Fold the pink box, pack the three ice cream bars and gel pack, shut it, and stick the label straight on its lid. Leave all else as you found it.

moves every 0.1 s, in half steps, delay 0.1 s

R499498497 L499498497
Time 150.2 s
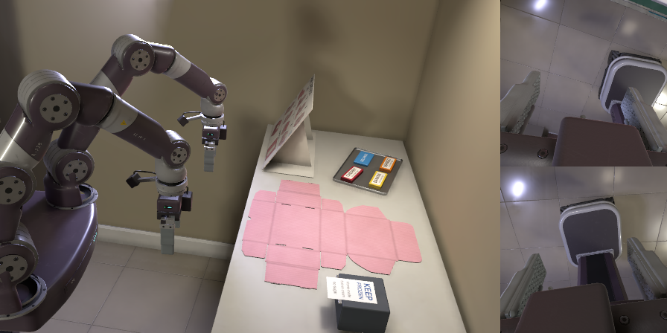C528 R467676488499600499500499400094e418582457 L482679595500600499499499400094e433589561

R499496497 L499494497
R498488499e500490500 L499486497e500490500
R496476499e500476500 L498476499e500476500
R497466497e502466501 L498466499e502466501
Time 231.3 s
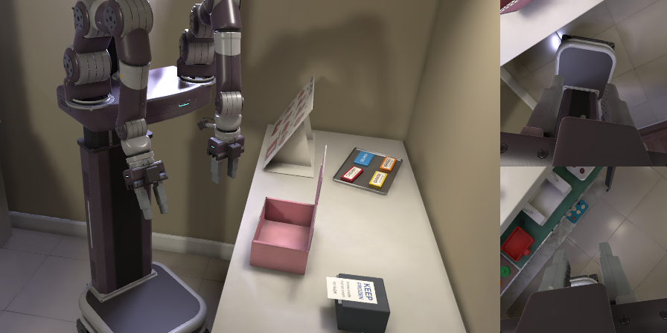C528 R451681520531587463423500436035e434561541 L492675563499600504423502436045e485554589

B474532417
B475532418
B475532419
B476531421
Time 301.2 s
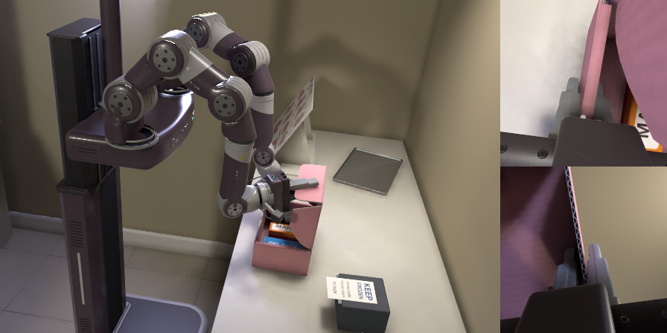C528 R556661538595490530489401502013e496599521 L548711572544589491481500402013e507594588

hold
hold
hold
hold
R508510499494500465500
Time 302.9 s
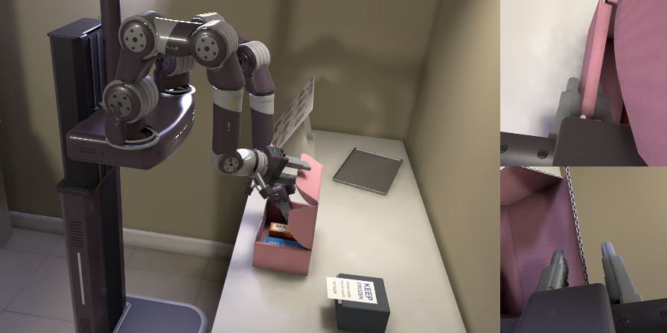C528 R545652540585536539542410491040e483564521 L548711572544589491482500402013e507594588

Re480478499
hold
hold
hold
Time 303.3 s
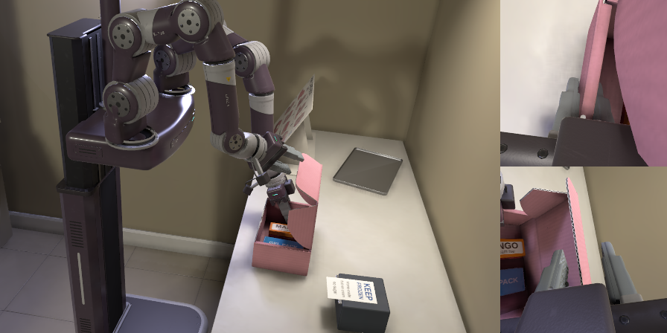C528 R540648541576546546556418490040e476555521 L548711572544589491482500402013e507594588

hold
R517488517503498517511 L496508501500498500513
R537480534507498534521 L494518501
R544480540508500540500 L496518501500498500500
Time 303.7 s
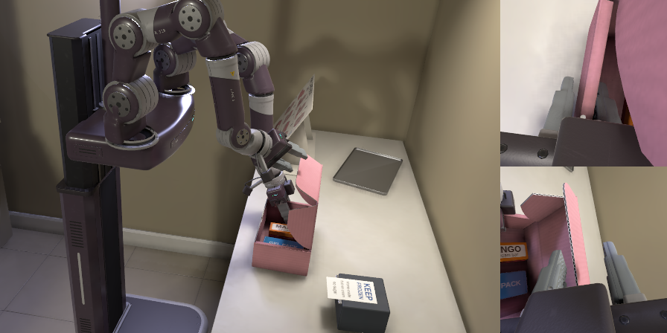C528 R543646543571552548563423489059e476553522 L547712572544589492482500402026e507594588

R544478538508500540511 L498518502
R545478536506500539500 L500518502
R545480534506500539508 L500520502501498496504
R544486529506500539500
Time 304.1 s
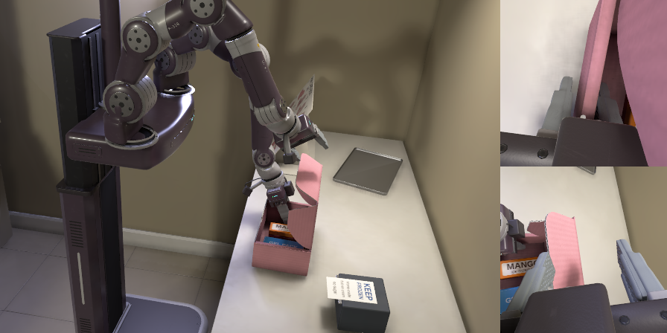C528 R553642551553568551583446486080e481547527 L547713572543590492483499402031e507595588

R541500525503502541500 L500514502
R533520511497504540500 L491486505495500495500
R526536502494504539500 L481452507488500496500
R518542499492504537500 L476426508486500498500
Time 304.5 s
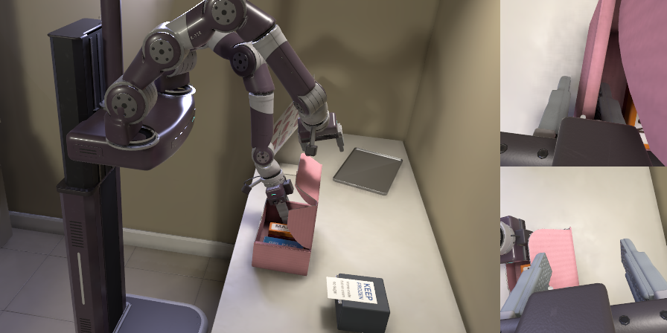C528 R562644555531581550595473484080e490550530 L546710572542590490483497402030e506593589

R514542498490504535500 L474420510484500501495
R507526497492504521500 L484430514479500505500
R502508500497502508500 L494444521472500508488
L505462531466502511500
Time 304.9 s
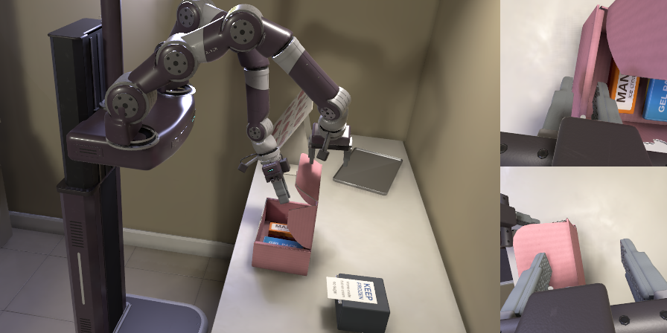C528 R565651554514588545598493483080e500560531 L542694576539588474483480404013e501577601

R498498502 L510476536461502514487
L516482541455504517500
L517482543450504518500
L534496526458508523500
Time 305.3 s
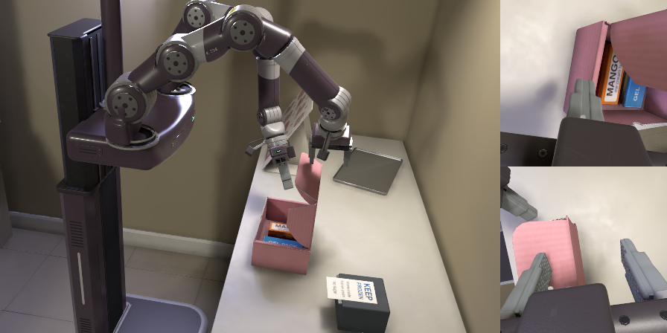C528 R565651554514588545598493483080e500560531 L545690583531581450484453413000e509576613

L559514501467516527500
L571528485475520526500
L574532482478520525500
L571536475480518523500
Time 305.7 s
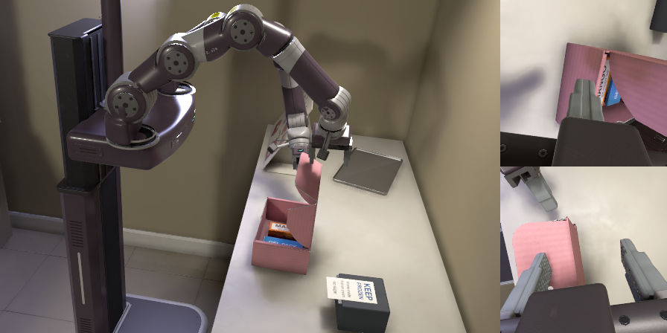C528 R565651555514588545598493483080e500560531 L559693583508571430487431428000e523587625

L564540468483514517500
L548540457488508510500
L531536444491504505500
L511530433494502501500
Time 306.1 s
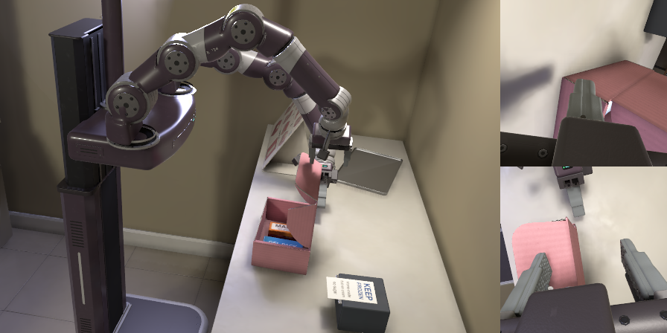C528 R565651555514588545598493483080e500560531 L571702574492563423490423438000e529612624

L494522428
L481512444
R498500500 L475506469
R492514501 L480500489
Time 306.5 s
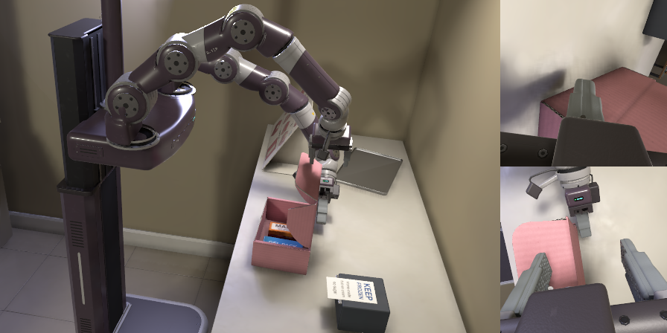C528 R565651554514588545598493483080e500560531 L569707562491562422489421439000e528622616

R483534503 L490498496
R473540506
R463534506
R454528509
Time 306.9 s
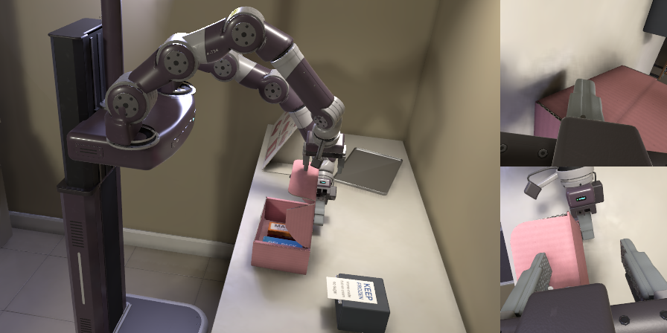C528 R560659555514588545598493483080e500561532 L568707561492562422489421439000e527620615

R446530509
R443534511
R444536509
R446540509
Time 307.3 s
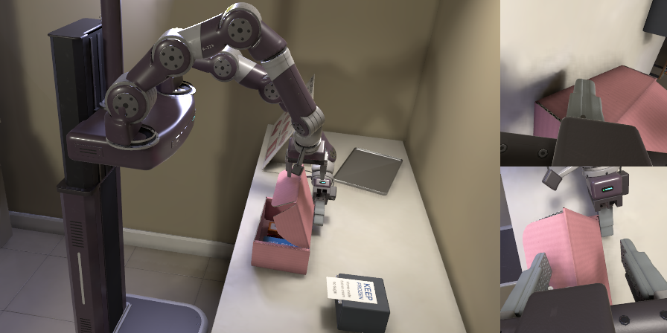C528 R550665557514588545598493483080e499560532 L568707561492562422489421439000e527621615

R448544510500500498497
R452546508
R458550507500500498496
R469546505499500496500
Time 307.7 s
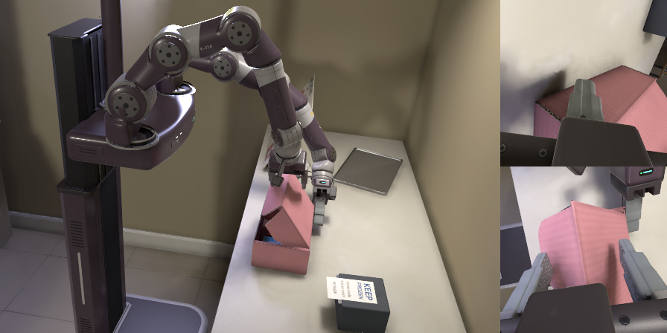C528 R539675559515588545598492483073e498562533 L568707561492562422489421439000e527620615

R477540504497500491494
R488532502498500488500
R498520500498500486492
R506512499496500485500
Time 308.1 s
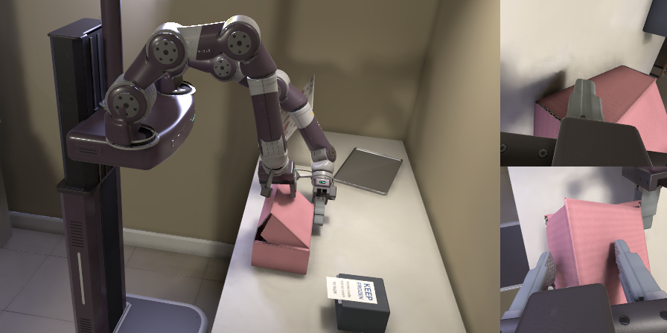C528 R535683560521587544597485483062e499567534 L568707561492562422489421439000e527620615

R506506499496500485494
R506506501496500485500
R502508500497500483497
R498510500497500481500
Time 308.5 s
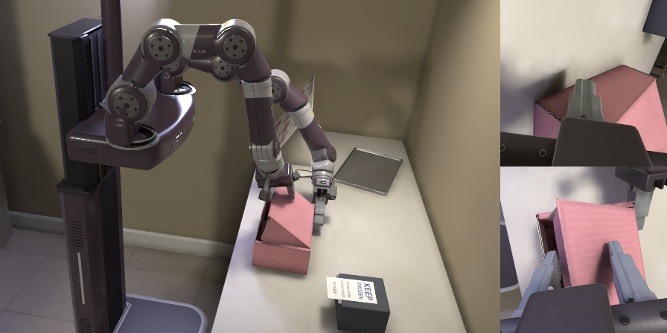C528 R536685560532585542595472484053e495570535 L568707561492562422489421439000e527621615

R494512501499500484500
R492514501498500488500
R492516501497500491500
R490518500
